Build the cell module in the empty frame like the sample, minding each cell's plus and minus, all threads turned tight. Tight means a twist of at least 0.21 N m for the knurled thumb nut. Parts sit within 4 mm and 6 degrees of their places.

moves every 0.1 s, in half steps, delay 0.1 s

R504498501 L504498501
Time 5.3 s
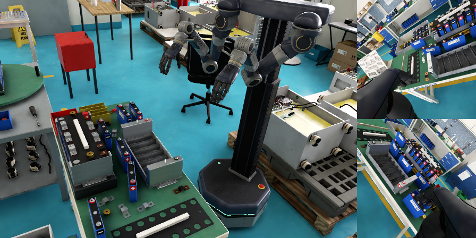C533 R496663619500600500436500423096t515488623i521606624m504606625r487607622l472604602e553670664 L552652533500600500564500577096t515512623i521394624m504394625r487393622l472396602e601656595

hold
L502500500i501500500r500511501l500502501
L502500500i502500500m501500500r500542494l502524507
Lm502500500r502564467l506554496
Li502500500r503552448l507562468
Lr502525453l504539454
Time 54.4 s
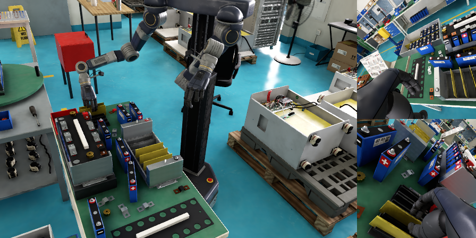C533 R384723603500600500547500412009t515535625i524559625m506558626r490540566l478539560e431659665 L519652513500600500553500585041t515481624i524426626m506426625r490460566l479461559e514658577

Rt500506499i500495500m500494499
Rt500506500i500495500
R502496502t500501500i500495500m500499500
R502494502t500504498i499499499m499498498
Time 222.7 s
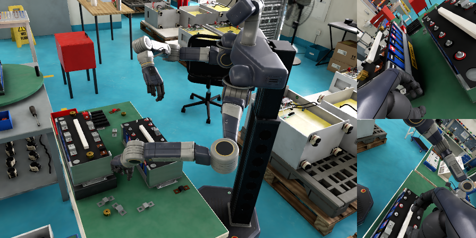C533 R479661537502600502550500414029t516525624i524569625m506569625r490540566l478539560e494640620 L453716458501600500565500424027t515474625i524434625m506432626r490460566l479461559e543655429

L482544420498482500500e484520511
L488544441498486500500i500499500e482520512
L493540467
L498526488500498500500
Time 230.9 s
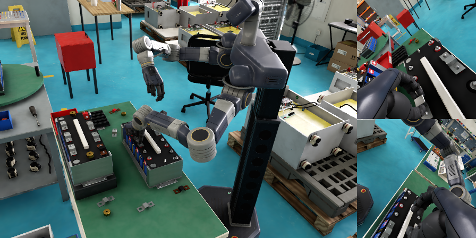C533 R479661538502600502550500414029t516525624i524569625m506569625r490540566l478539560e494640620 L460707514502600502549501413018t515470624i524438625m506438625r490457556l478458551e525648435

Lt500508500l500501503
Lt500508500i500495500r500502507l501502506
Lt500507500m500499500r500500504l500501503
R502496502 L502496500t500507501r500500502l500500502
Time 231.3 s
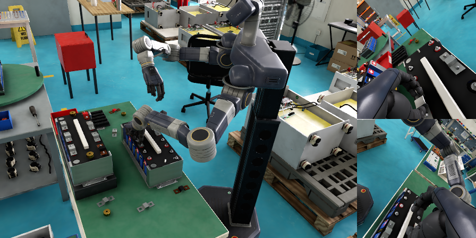C533 R479661538502600502550500414029t516525624i524569625m506569625r490540566l478539560e494640620 L460707515502600502549501413027t515474624i524432625m506431625r490459560l478460554e525648435

R502486502 L504480497500498500500t500507501r500500502l500500502
R502476502 L504464489500492500500e506472491
R504472501 L511462461500472500500t500502501i500501500r500500502
R504474501 L517470433498454500500t500497500r500500502l500500501
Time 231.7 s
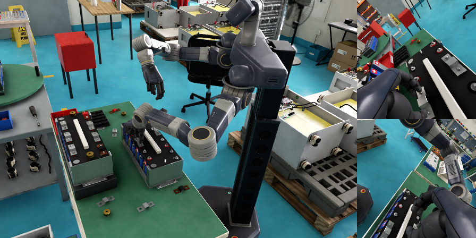C533 R479658538502600501550500414029t516525624i524569625m506569625r490540566l478539560e493637620 L461702512502600502554501416035t515480624i524430625m506431625r490459564l478460558e528642432

R504482501 L522488416498440502500t500495500l501500501
L524504406500434502500e582474472
L524510404500432500500r500501501
L522514404498430500500l500501501
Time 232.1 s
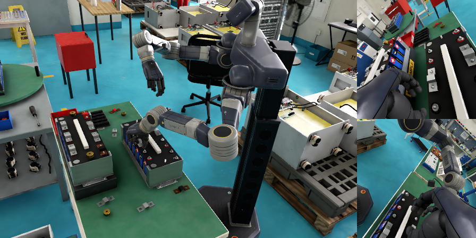C533 R480655537502600502550500414029t516525624i524569625m506569625r490540566l478539560e493636619 L465701492500600502586501449030t515476624i524431625m506431625r490459565l479460559e547637425

L522516404498430500500
L522514404500432500500e560520496
L522514404500432498500
L521516402498430498500
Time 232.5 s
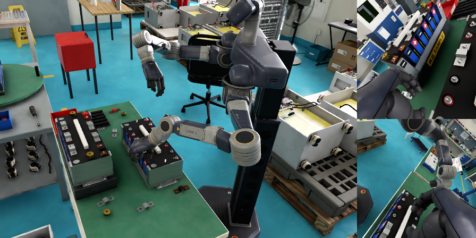C533 R479655538502600502550500413029t516525624i524569625m506569625r490540566l478539560e493636619 L470704470499600501600501499030t515475624i524431625m506431625r490460566l479461560e562641424

L522528404498430498500
L521546410498436498500e522550510
R502500502 L517572431498450500500e513552512
L511588455498468500500
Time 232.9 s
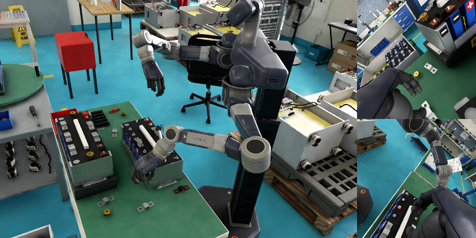C533 R480655538502600502550500414029t516525624i524569625m506569625r490540566l478539560e493636619 L474713449500600500588500548030t515475624i524431625m506431625r490460566l479461560e568652426

L506578480498484498500
L504554497
L503526504
L503506504
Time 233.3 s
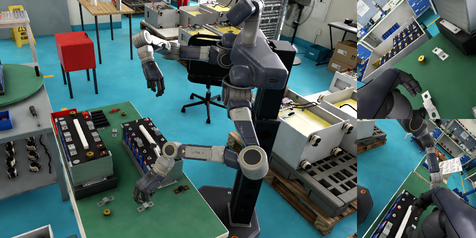C533 R479655537502600502550500414029t516525624i524569625m506569625r490540566l478539560e493636619 L475728445500600500582500557030t515475624i524431625m506431625r490460566l479461560e568660429

hold
hold
L500518500
L500536500
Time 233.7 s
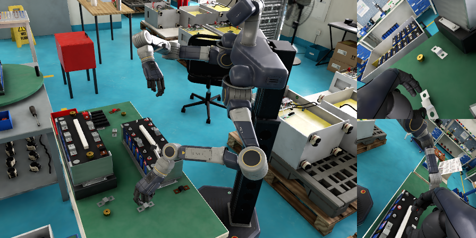C533 R480655537502600502550500414029t516525624i524569625m506569625r490540566l478539560e493636619 L475730445500600499582500557030t515475624i524431625m506431625r490460566l479461560e568661429

L502538502502500502500
L502532500
L502516502e496504501
Le493496497
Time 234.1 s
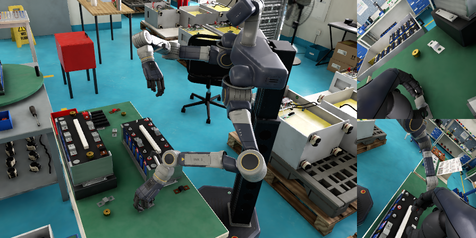C533 R479655537502600502550500414029t516525624i524569625m506569625r490540566l478539560e493636619 L475737445500600500582500557030t515475624i524431625m506431625r490460566l479461560e568665431

hold
hold
Lt500496500i500504500m500504500
Lt500495500m500505500
Lt500495500i500505500m500505500
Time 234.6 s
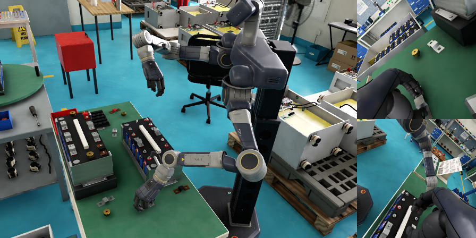C533 R479655537502600502550500414029t516525624i524569625m506569625r490540566l478539560e493636619 L475737445500600500582500557029t515475624i524432625m506432625r490460566l479461560e568664430

Lt500495500i500505500m500505500
Lt500496500i500505500m500505500
Lt500496500i500505500m500505500
Lt500498499i500501499m500501499
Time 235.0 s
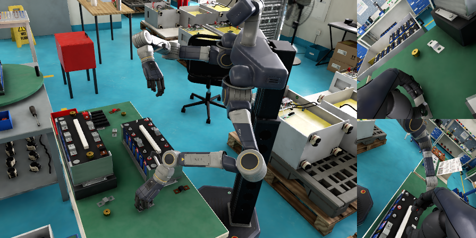C533 R479655537502600502550500414029t516525624i524569625m506569625r490540566l478539560e493636619 L475737445500600500582500557017t515470625i524438626m506438626r490460566l479461560e568664430

L502500502t500493498i499502499m500502499r500500499l500500499
Lt501488497i499503499m500503498r500500497l501500497
Lt501488497i499505499m500505498
L502496500t501488497m500506498r500500497l501499497
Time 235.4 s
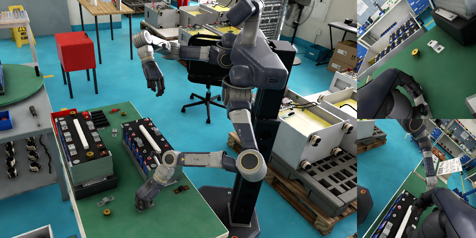C533 R479655537502600502550500414029t516525624i524569625m506569625r490540566l478539560e493636619 L475737445500600500582500557015t515468624i524438625m506438625r490460564l479461558e568664430

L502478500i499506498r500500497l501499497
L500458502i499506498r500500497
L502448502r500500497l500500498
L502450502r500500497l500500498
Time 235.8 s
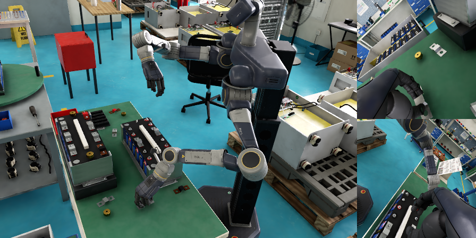C533 R479655537502600502550500414029t516525624i524569625m506569625r490540566l478539560e493636619 L475730445500600500582500557015t515468624i524439625m506439626r490460560l479460554e569661429

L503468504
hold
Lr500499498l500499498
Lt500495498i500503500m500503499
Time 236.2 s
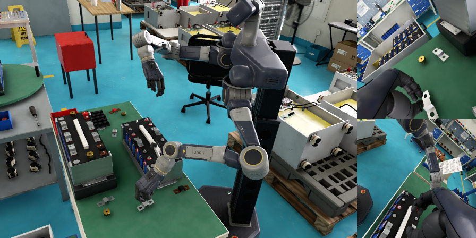C533 R480655537502600502550500414029t516525624i524569625m506569625r490540566l478539560e493636619 L475726445500600500582500557000t516459622i523444624m506443624r490460559l479460553e569659428

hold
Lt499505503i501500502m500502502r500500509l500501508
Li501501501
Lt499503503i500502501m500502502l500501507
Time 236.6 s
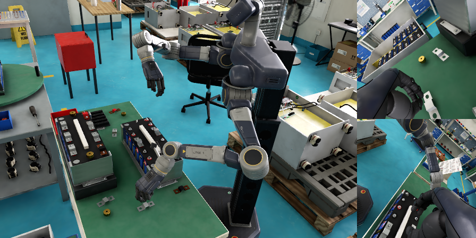C533 R479655537502600502550500414029t516525624i524569625m506569625r490540566l478539560e493636619 L475726445500600500582500557000t515460624i524445625m506446625r491460564l479461557e569659428

Lt500509501i500492500m500491500l500500502
Lt500514500i500486500m500485500
hold
hold
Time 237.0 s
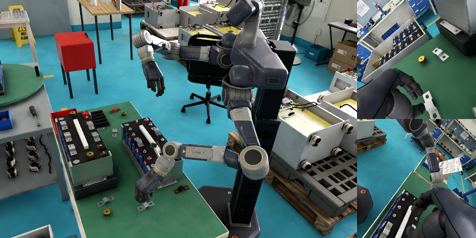C533 R479655537502600502550500414029t516525624i524569625m506569625r490540566l478539560e493636619 L475726445500600500582500557024t515472624i524434625m506434625r490459566l479461559e569659428

hold
hold
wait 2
L502502502500502500500
L502516502
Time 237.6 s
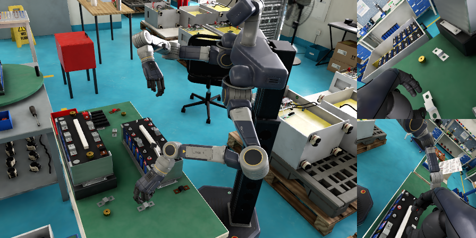C533 R479655537502600502550500414029t516525624i524569625m506569625r490540566l478539560e493636619 L475726445500600500582500557029t515475624i524431625m506431626r490459566l479461559e569659428

L503530504500504500500e495508503
L501540506
L501540504498504500500
L503532504
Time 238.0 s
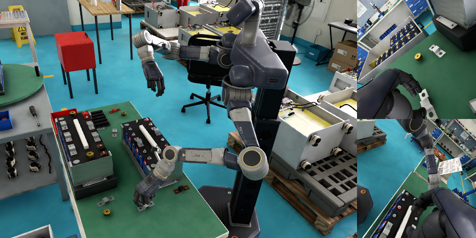C533 R479655537502600502550500414029t516525624i524569625m506569625r490540566l478539560e493636619 L475733445500600500584500555029t515475624i524431625m506431626r490459566l479461559e569662430

L502520502
L502510502
hold
hold
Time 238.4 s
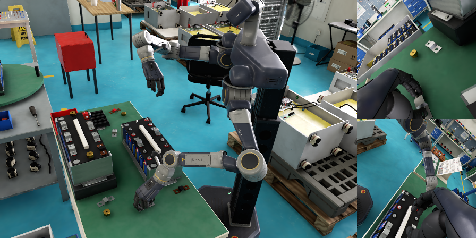C533 R480655538502600502550500414029t516525624i524569625m506569625r490540566l478539560e493636619 L475737445500600500584501554029t515475624i524432625m506432625r490459566l479461559e569664431

hold
Lt500495500i500504500m500505500
hold
Lt500495500i500505500m500505500
L504502501t500495500i500505500m500505500
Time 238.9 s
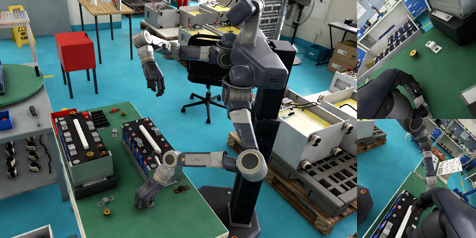C533 R480655537502600502550500414029t516525624i524569625m506569625r490540566l478539560e493636619 L475737445499600500584501554022t515471624i524435625m506436625r490459566l479461559e569664431

Lt500501500m500505500
Lt500501500i500505500m500505500
Lt500498500i499500500m500501500
Lt501492498i499500499m500501499r500500499l500500499
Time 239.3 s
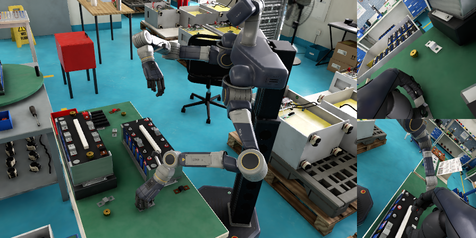C533 R480655537502600502550500414029t516525624i524569625m506569625r490540566l478539560e493636619 L475737445500600500584501554017t515472625i524440625m506440625r490459566l479461559e569664430

Lt501487497i499501499m500502498r500500497l501500497
Lt501486497i499504499m500504498
L500496502t500489497i500505499r500500497
L502476502m500505498r499500497l501500498
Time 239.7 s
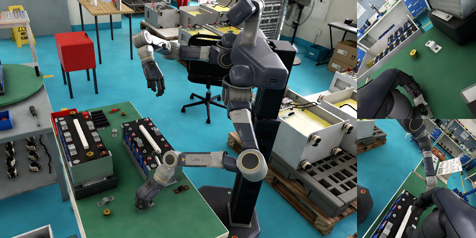C533 R480655537502600502550500414029t516525624i524569625m506569625r490540566l478539560e493636619 L476737445500600500584500554015t515468624i523438625m506439625r491460563l479461557e569664430

L502456500t500491497i499506498l500500498
L502446500r500500497l500500498e495466487
L503452504r500500497l500500498
L503472504
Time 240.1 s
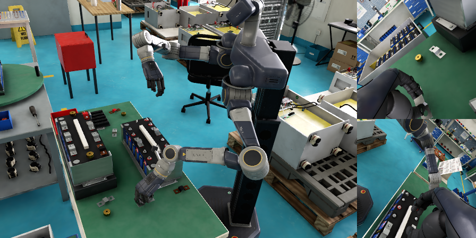C533 R480655537502600502550500414029t516525624i524569625m506569625r490540566l478539560e493636619 L476727445500600500584500554015t515469624i523439625m507439625r490460560l479461554e569658428

Li500504499r500499497l500499498
hold
hold
Lr500499499l500499499
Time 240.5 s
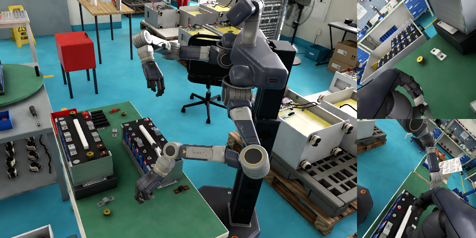C533 R479655537502600502550500414029t516525624i524569625m506569625r490540566l478539560e493636619 L475726445500600500584500554015t515468624i524439625m507439625r490459557l478459552e569658428

hold
L502482502
L500458502r499499499l500499499
L504428507500504500500
L506404519500510500500e499436484
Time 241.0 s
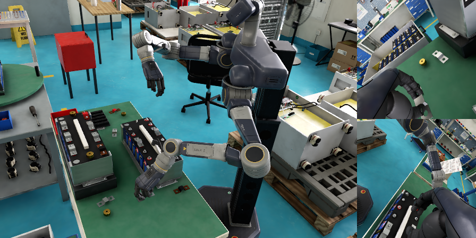C533 R479655537502600502550500414029t516525624i524569625m506569625r490540566l478539560e493636619 L476717446500600500585500553015t515468624i524439625m507439625r490458556l478458551e570653427

L511406547500528500500
L517424578500550498500
L523452597500562498500
L523478606500568500500e495466497
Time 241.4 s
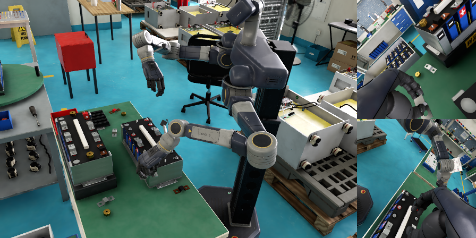C533 R480655538502600502550500414029t516525624i524569625m506569625r490540566l478539560e493636619 L479701461501600499597500522015t515468624i524439625m507439625r490458556l478458551e571640424

L523492608502570500500e483470497
L525496607502570500500e471472498
L525496607502570500500e458474496
Re500500498 L524496609502572500500e443476499
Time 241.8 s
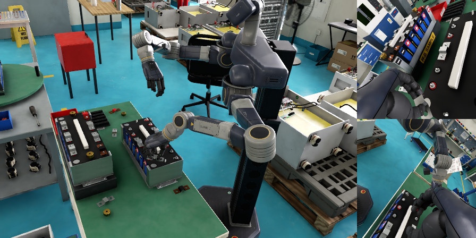C533 R479655537502600502550500414029t516525624i524569625m506569625r490540566l478539560e493636619 L484700484501600499595499469015t515468624i524439625m507439625r490458556l478458551e565633424

L524496609500570500500e429480500
L523496608500570500500
L522500600502564500500
L519506586502556500500
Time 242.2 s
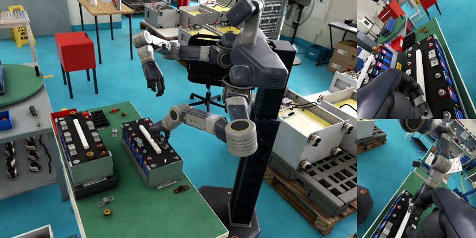C533 R479655537502600502550500414029t516525624i524569625m506569625r490540566l478539560e493636619 L488699507501600499566499425015t515468624i524439625m507439625r490458556l478458551e548631425

L516514562500540500500
L512524538500524502500e459514510
L506520519502512502500e481514506
hold
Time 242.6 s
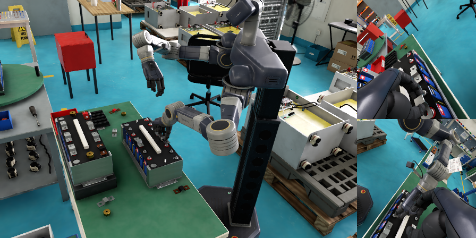C533 R479655537502600502550500414029t516525624i524569625m506569625r490540566l478539560e493636619 L490703517500600499548500413015t515468624i524439625m507439625r490458556l478458551e538634427

hold
hold
L502502500501502496500
L500506500504504491500t502490497i499505498r500499500
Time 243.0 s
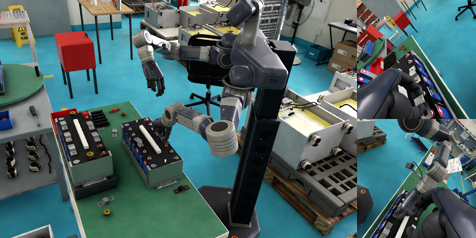C533 R480655537502600502550500414029t516525624i524569625m506569625r490540566l478539560e493636619 L491704517501600500548500412015t515468624i524439625m507439625r490458556l478458551e538635427

L500516502505502493500
L502522502
L502516502
hold
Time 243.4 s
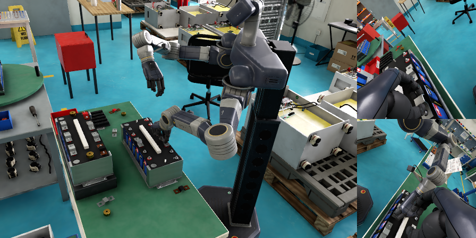C533 R479655537502600502550500413029t516525624i524569625m506569625r490540566l478539560e493636619 L490707517505600503547500412015t516468624i523439625m507439625r490457556l478458551e538638427

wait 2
Lt500493498i499504499m499504498
Lt500498500i500501500m500501500
Lt500501500i500499500m500499500
Lt500502500i500498500m500498500
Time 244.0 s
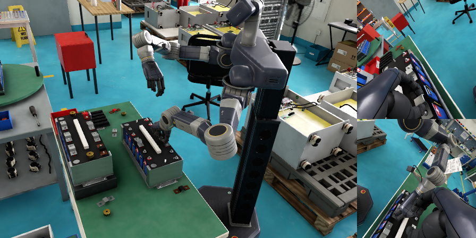C533 R479655538502600502550500414029t516525624i524569625m506569625r490540566l478539560e493636619 L490707517504600502547500412016t515469624i523438625m506439625r490457556l478458551e538638428

Lt500504500i500497500m500496500
Lt500505500i500496500m500496500
Lt500507500i500495500m500494500r500502503l501502504
Lt500508501m500494501r500501503l500501503
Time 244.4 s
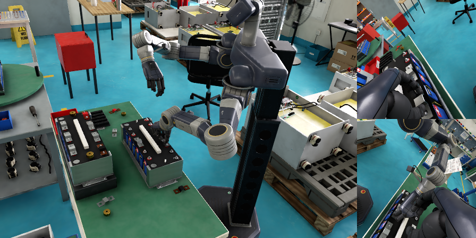C533 R479655538502600502550500414029t516525624i524569625m506569625r490540566l478539560e493636619 L490707517505600502547500412022t515471623i523434625m507434625r490457557l478458551e538638428

Lt500508501i500496501m500494501r500502507l501502506
Lt500508502r500500504
L502498500i500497501r500500504l500500503
L505482497500502500500t500508501r500500502l500500502e504484497
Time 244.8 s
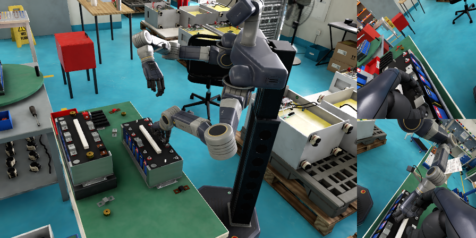C533 R479655538502600502550500414029t516525624i524569625m506569625r490540566l478539560e493636619 L490707517504600502547500412028t515473624i524431626m506430625r490459562l479461557e538638428

L508464490498508500500t499508501i500500499m499500500r500500502l500500502
L515458471498528500500i500501500m500502500l501501502
L525464452498548502500t500498500r500501501
L533474440500560502500t500495500i500501500r500501501
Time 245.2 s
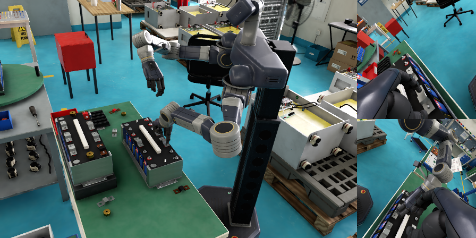C533 R480655537502600502550500414029t516525624i524569625m506569625r490540566l478539560e493636619 L493700510504600500528499404036t515480625i523430626m506430626r490459565l479461559e545635426

L535486432500568502500m500501500
L535496430500570502500e518518498
L535500430500570500500r500500501e506504499
L537500429500572500500t500499499e498500500
